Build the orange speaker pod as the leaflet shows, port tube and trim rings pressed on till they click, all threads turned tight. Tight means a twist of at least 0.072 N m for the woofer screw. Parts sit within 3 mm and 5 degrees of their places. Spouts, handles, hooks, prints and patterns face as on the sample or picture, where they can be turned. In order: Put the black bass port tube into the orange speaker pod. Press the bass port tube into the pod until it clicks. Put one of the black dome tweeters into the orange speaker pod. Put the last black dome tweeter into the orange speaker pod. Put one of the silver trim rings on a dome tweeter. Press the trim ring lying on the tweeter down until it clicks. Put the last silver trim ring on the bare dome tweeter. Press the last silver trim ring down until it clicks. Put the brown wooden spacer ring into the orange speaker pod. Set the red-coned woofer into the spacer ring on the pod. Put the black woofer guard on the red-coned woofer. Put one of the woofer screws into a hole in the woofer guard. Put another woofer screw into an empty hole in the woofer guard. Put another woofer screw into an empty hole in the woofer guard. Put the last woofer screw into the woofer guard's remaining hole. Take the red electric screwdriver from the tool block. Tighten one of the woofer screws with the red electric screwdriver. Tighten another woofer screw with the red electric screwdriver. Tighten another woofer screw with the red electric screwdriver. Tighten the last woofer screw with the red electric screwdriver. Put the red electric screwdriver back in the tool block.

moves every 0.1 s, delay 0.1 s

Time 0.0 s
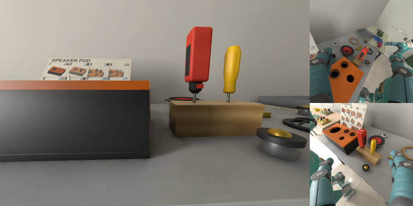C509 R560455272439552559571504570126t500425646i512574647m488574647e638484223 L455432302587531539549463421126t500575645i512426647m488426647e372481279

hold
R500498500 L500498500
R500493499e499495507 L500493499e498492497
R500486499e498490510 L500485498e497485494
R500480499501500500500e498484508 L500479499501500500500e498479494
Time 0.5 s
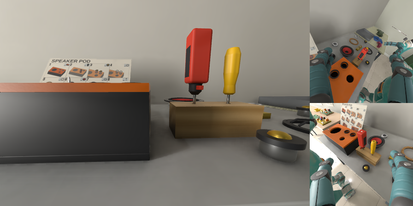C509 R560453272439552559571504570126t500425646i512574647m488574647e638484224 L455430301587531539549463421126t500575645i512426647m488426647e372481279

R500475499e499478507 L500475499e498475494
R500472499e499474507 L500472499e497472494
R500473499e499475505 L500473499e498472494
R500476499501500500500e498478502 L500476499501500500500e499476494
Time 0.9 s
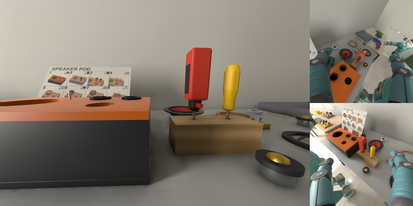C509 R564453269439552560572503570126t500425646i512574647m488574647e641486225 L459430299587531538548464420126t500575645i512426647m488426647e375481275

R500479499e498481500 L500478499e500479494
R500479499e498480500 L500478499e500479494
R500478500e498480500 L499478499e500479494
R500479500e497480499 L499479499e500480493
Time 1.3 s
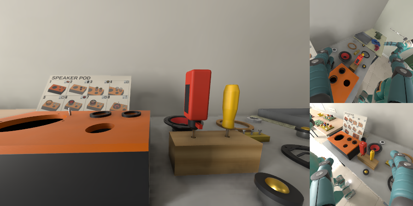C509 R564455264439551560571503570126t500425646i512574647m488574647e640488221 L459432294587530539548464420126t500575645i512426647m488426647e374482267

R500478499e497480497 L500478499e500478492
R500479499e497481496 L501479499e500478491
R500479499501500500500e496482496 L500479499e500479490
R500481500e496483495 L500481501e500481488
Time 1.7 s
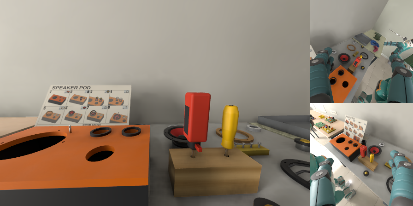C509 R561456266438551560571503570126t500425646i512574647m488574647e636490223 L456432295587530539548464420126t500575645i512426647m488426647e372482266

R501484502499501500500e495485494 L500484503e500482487
R501490503e494489493 L501491504499500500500e501487485
R500496504498500500500e495496495 L500498505498499500500e500493488
R500502504 L500504505e500499494
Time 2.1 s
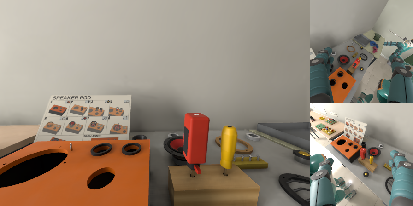C509 R566464266439551560571503570126t500425646i512574647m488574647e639498220 L460441296587531539548464420126t500575645i512426647m488426647e377489259

L500504504499500500500e499501499
Le499498501
hold
R500498498
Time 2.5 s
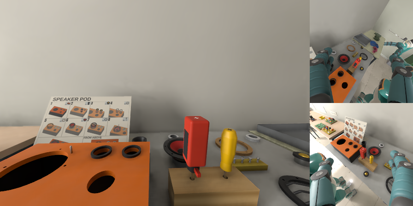C509 R566468268438552559571504570126t500425646i512574647m488574647e638501220 L460445297587531539549462421126t500575645i512426647m488426647e376491258

R501500500499501499500 L501501500500499502500t500492500i500509500m500509500
R503503502497504498500 L503507504498497504500t500488500i500512500m500512500
R506506504495507496500 L506515507496495507500t500489500i500511500m500511500
R509509506493509493500 L508522511494493511500t500491499i500511499m500511499
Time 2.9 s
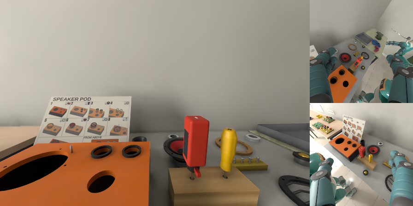C509 R567468268442556560574505567126t500425646i512574647m488574647e638499219 L461447299584536540553463423113t500566646i512436647m488436647e376490258

R511511509492511492500 L509526514493492513500t500493500i500511500m500511500
R511512510491512492500 L510529516492491513500t500494500i500511500m500511500
R512513510490512492500 L511531517492490513500t500494500i500511500m500511500
R512513510490512493500 L511532517492490514500t500493500i500505500m500505500
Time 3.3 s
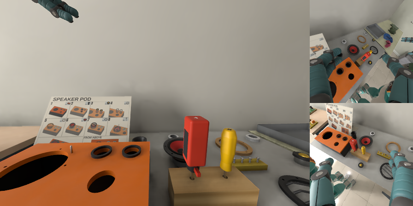C509 R572474272459569559584503554126t500425646i512574647m488574647e641490215 L465460305570555545568466435092t500558646i512448647m488448647e375481258

R512514511490513493500 L511534518492490514500t500492500i500504500m500504500
R513515511490513493500 L512536519491490513500t500496500i500501500m500501500e519495523
R513515511491513494500 L513538520491490512500t500495501i500508500m500508500e523500526
R513515512491513494500 L514540521491489511500t500500499i500501500m500501500e525502527
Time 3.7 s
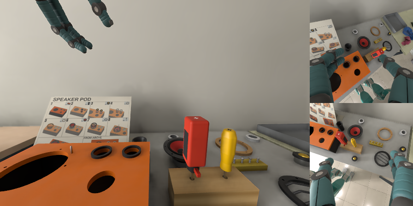C509 R578481276478582554593501536126t500425646i512574647m488574647e642477211 L469476313551573545583474450080t500550646i512453647m488453647e381476265

R512515512491513495500 L513540521492489510500t500497500i500503500m500503500e525505525
R512512510492512496500e494465492 L512536519493490509500i500498500m500498500
R512511509494511497500e495482504 L511532518494491507500t500498500
R513515510493512497500 L512537520494490506500
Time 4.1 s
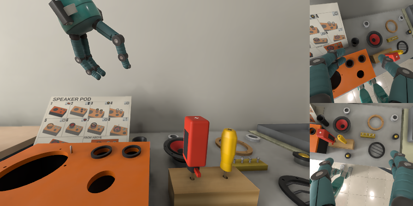C509 R584487281494589545598497518126t500425646i512574647m488574647e640460206 L474493322532585542593481467075t500548646i512455647m488455647e392478275

R515517512492514497500 L513543523493489506500
R515517513492514497500 L514545524493489505500
R514516512492513498500 L514545524494489504500
R511513509494511498500 L513545523495488502500
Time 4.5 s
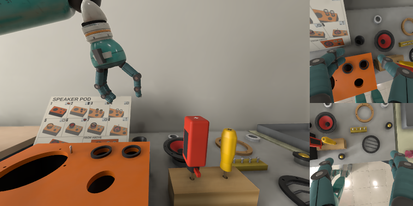C509 R590495286506594534600494499126t500425646i512574647m488574647e639465217 L479511332519591537598487484075t500547646i512455647m488455647e402483283

R507509506497508499500 L513545523496488501500
R504504503498504499500 L513543523496489500500
L512540521497490499500
L510531516498492498500
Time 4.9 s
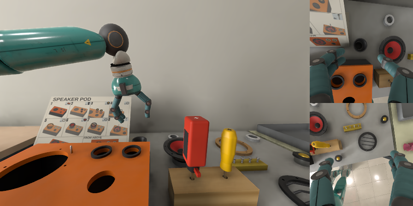C509 R593498288510595529599492490126t500425646i512574647m488574647e638468223 L485531342511594533599487502075t500547646i512455647m488455647e413491287

L506521511499495499500
L503511506500497500500
hold
hold
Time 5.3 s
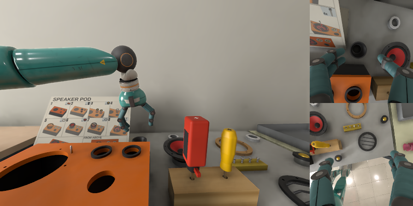C509 R593498288511595529599492490126t500425646i512574647m488574647e638468223 L487539346510594532599487509075t500547646i512455647m488455647e419496288

hold
L500502501497500500500
L500506503493500502500
L500509505489500503500
L500511507486500504500
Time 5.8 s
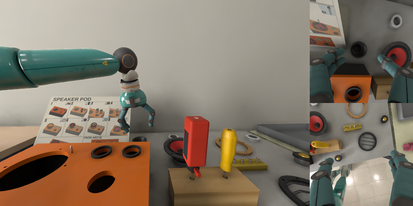C509 R593498288511595529599492490126t500425646i512574647m488574647e638468223 L487540346509596528599488510075t500547646i512455647m488455647e421496289

L501514507484500505500
L501516506485500505500
L500519504489500503500
L500521502494500502500
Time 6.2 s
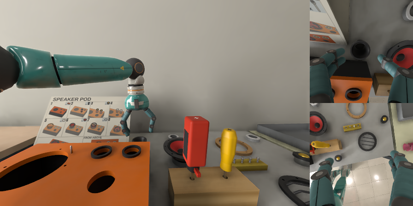C509 R593498288511595529599492490126t500425646i512574647m488574647e638468223 L487547349502600506599497512075t500547646i512455647m488455647e434494292

R499500500 L499519501
L499513501
L500507500
hold
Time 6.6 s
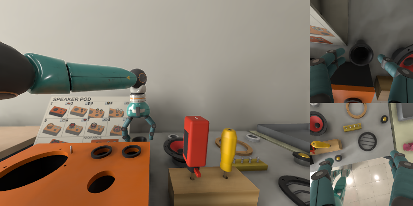C509 R593498288510595529599492490126t500425646i512574647m488574647e638468223 L487554349500600500599500512075t500547646i512455647m488455647e439496292

hold
hold
Lt500496500i500504500m500504500
Lt500489500i500512500m500512500
Lt500489500
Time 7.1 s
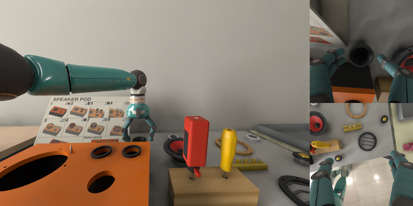C509 R593498288510595529599492490126t500425646i512574647m488574647e638468223 L487555349500600500599499512072t500545646i512456647m488456647e439496292

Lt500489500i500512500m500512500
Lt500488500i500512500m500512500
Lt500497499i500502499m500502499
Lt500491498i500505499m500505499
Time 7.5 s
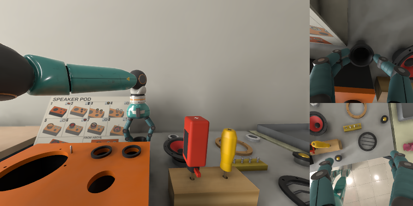C509 R593498288510595529599492490126t500425646i512574647m488574647e638468223 L487555349501600500599499512052t500536646i512466647m488467647e439496292

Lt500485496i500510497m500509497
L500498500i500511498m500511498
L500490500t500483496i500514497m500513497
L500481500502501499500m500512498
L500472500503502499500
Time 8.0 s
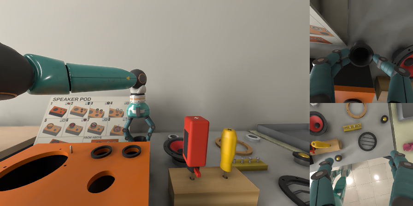C509 R593498288510595529599492490126t500425646i512574647m488574647e638468223 L487553349500600500599500512051t500535645i512466646m488467646e438496292

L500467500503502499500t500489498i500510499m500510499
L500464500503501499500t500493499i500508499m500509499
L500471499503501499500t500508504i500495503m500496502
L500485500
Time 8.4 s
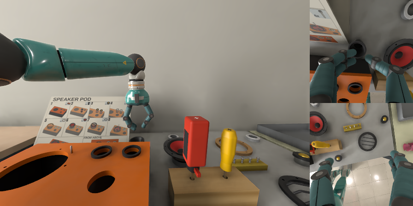C509 R593498288510595529599492490126t500425646i512574647m488574647e638468223 L487540349502600505600497510016t500516641i512482644m488482644e434490293

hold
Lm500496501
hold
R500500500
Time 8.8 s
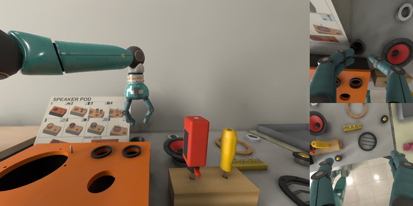C509 R593498288510595529599492490126t500425646i512574647m488574647e638468223 L487536349503600507600497509033t500526646i512475647m488475646e433488293

L500497500
L500489500
L499484499502500499500t500506500i500494500m500494500
L497491497507499498500t500514500i500486500m500486500
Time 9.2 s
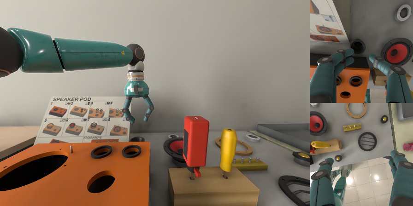C509 R593498288510595529599492490126t500425646i512574647m488574647e638468223 L487533349503600507600496509034t500526646i512475647m488475647e434487293

L494504494511497497500t500520500i500480500m500480500
L492516494513497495500
L493520494513497495500
L496517495510498497500
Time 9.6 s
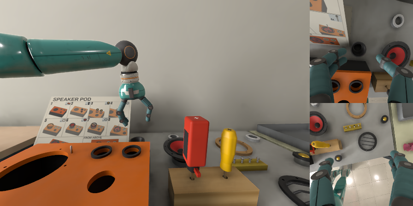C509 R593498288510595529599492490126t500425646i512574647m488574647e638468223 L484536347508597524599489511071t500545646i512457647m488457647e423490290

L498510496506499498500
L499505498503500499500
hold
hold
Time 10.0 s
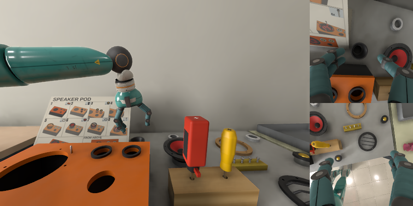C509 R593498288510595529599492490126t500425646i512574647m488574647e638468223 L484539346510594532598486511075t500547646i512455647m488455647e416495288

L500503502497500501500
L501506503493500502500
L502510504489500503500
L502513505486500504500
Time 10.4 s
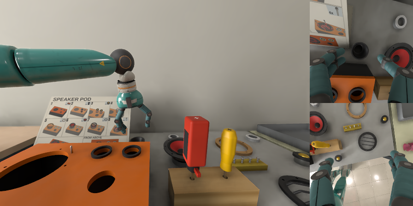C509 R593498288511595529599492490126t500425646i512574647m488574647e638468223 L484541347508596525599489512075t500547646i512455647m488455647e418494288

L502515505485500505500
L502516505485500505500
L502519503489500503500
L501521502494500502500
